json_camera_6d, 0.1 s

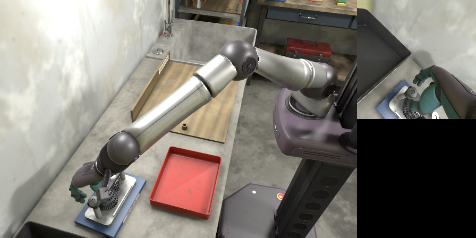R -242 222 785, -1 74 68, -100 -7 7, 40, tips 15 19 124, 23 74 126, 7 75 125, -10 40 66, -22 39 59. Base. Camera 1697, 1 -73 -68
{"arm": {"position": [-0.242, 0.222, 0.785], "rotation": [-0.099, 0.674, -0.732, -0.995, -0.074, 0.067], "gripper": 0.040, "thumb": [0.015, 0.019, 0.124], "index": [0.023, 0.074, 0.126], "middle": [0.007, 0.075, 0.125], "ring": [-0.010, 0.040, 0.066], "little": [-0.022, 0.039, 0.059]}, "base": [0.000, 0.000, 0.000]}

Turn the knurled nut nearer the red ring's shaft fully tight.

{"arm": {"position": [-0.236, 0.200, 0.768], "rotation": [-0.100, 0.674, -0.732, -0.995, -0.074, 0.067], "gripper": 0.041, "thumb": [0.015, 0.019, 0.124], "index": [0.023, 0.074, 0.126], "middle": [0.007, 0.075, 0.125], "ring": [-0.010, 0.040, 0.065], "little": [-0.021, 0.039, 0.059]}, "base": [0.000, 0.000, 0.000]}
